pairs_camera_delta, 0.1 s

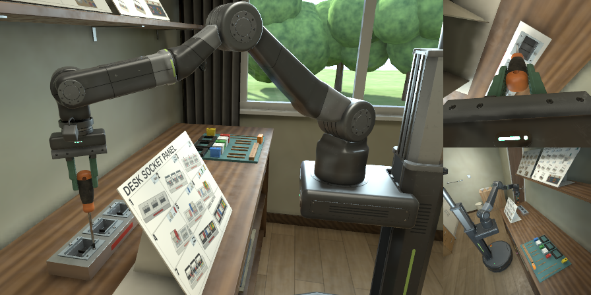R -315 82 762, 0 95 32, -94 11 -33, 31. Base. Camera 541, 0 -95 -32

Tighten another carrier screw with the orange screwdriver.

position x=-1 y=-11 z=-4 rotation rx=+0.0 ry=-6.6 rz=-2.3 grip=-9 | base forward=+0 left=+0 turn_left=+0.0
